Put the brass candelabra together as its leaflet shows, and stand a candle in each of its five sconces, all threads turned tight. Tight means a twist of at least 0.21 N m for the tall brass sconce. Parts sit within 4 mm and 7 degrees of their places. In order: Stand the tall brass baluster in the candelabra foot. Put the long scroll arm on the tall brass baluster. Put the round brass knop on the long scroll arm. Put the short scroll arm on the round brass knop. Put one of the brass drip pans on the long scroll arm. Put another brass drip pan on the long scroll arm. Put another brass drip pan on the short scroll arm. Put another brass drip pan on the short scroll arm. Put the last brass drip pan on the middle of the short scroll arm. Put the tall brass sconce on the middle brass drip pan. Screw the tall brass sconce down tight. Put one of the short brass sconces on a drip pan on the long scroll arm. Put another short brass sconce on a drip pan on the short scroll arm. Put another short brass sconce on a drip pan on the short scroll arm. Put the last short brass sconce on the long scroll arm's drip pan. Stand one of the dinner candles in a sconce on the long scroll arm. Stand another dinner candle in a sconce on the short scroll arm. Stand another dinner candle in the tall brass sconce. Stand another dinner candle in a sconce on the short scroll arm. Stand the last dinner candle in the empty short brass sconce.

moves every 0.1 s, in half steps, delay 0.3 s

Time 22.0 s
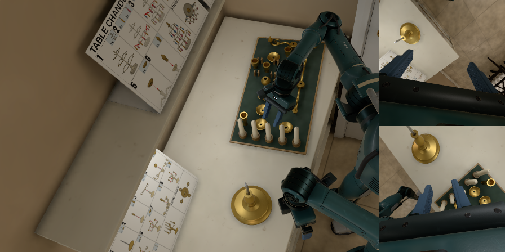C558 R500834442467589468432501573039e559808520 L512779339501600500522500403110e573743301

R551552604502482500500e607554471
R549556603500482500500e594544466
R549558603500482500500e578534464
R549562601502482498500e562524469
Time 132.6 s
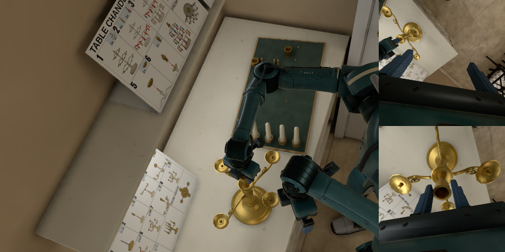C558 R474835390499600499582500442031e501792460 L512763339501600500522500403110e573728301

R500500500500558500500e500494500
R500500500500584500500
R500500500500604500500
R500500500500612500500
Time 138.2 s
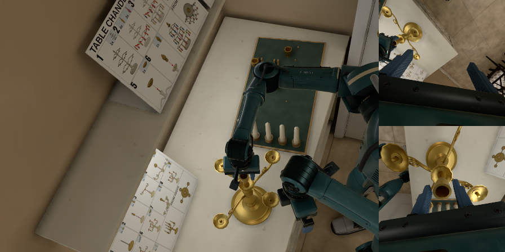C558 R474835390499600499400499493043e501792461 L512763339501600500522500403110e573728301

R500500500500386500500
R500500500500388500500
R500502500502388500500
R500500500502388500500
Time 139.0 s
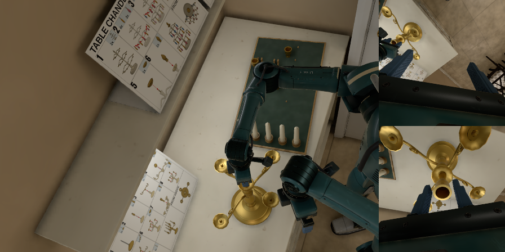C558 R474835390499600500520500402043e501791460 L512763339501600500522499403110e573728301

R500500500500458500460
R500500500502486500462
hold
R500500500500506500500
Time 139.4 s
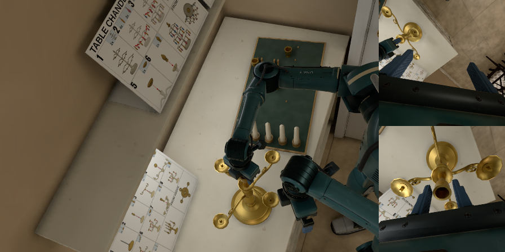C558 R474835390499600499579500438037e501792461 L512763339501600500522500403110e573728301

R500500500500530500500
R500500500500558500500
R500500500500584500500
R500500500500604500500
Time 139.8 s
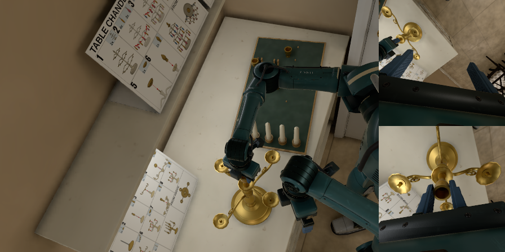C558 R474835390499600499582500442030e501792460 L512763339501600500522500403110e573728301

R500500500500612500500
R500500502498612500500
R500500502498612502500e501494504
R500500502500612502500
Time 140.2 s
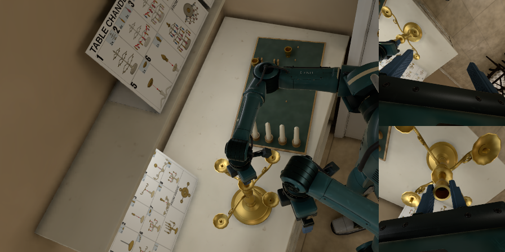C558 R475835390500600500535500406030e501792460 L512763339501600500522500403110e573728301

R500500502500612500500
R499500504500614500500
R499500504500614500500
R499500504498612500500
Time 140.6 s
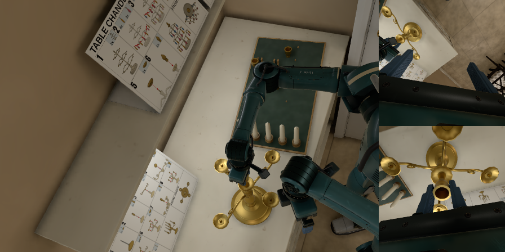C558 R475835390499600499453499412030e501791460 L512763339501600500522500403110e573728301

R501500504498612502500
R501500504500614502500
R501500504500614500500
R501500504500612500500
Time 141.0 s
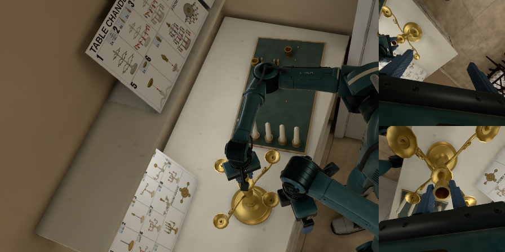C558 R474835390499600500405499468030e501791460 L512763339501600500522500403110e573728301

R503500505500612500500
R503500505500612500500e502494502 Le500502500
R503500505500614500500
R503500503500614500500
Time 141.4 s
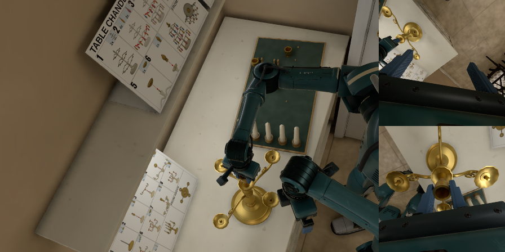C558 R474835390499600499420499560030e501792460 L512763339501600500522500403110e573728301

R503500503500612500500
R503500503498612500500
R504500501498612500500
R504500501500612500500
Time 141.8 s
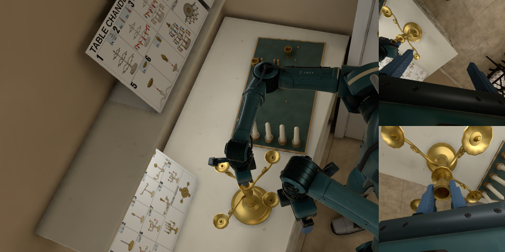C558 R474835390499600500493500600030e501791460 L511763339501600500522500403110e573728301

R504500501500614500500
R504500501498610500500
R502500500498594500500
R502500500500572500500
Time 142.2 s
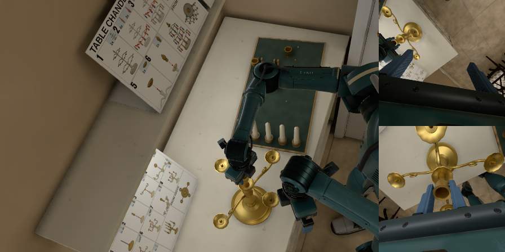C558 R474835390499600500570500571030e501791460 L512763339501600500522499403110e573728301

R502500500500540500500
hold
R502500500500502500500
hold
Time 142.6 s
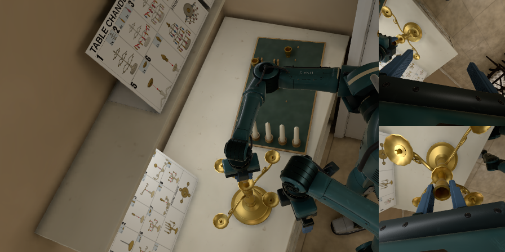C558 R474835390500600500600500509030e501791460 L512763339501600500522499403110e573728301

hold
R502500500500500500513
hold
hold
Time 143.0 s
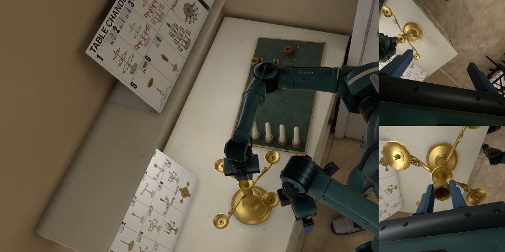C558 R474835390500600500600500503030e501791460 L512763339501600500522500403110e573728301

hold
R498500500500494500500
R498500500500470500500
R500500500500444500500
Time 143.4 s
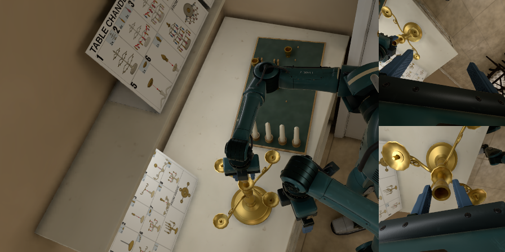C558 R475835390500600500600500502043e501791460 L512763339501600500522500403110e573728301

R500500500500416500500
R500500500500396500500
R500500500500390500500
R500500500500388500500
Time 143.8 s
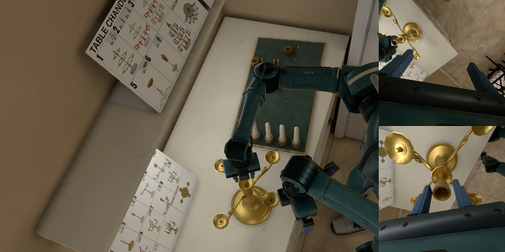C558 R474835390500600500598500518043e501791460 L512763339501600500522500403110e573728301

R500500500502386500500
R500500500502388500500e502492502
R500500498500388500500
R500500500500388500500
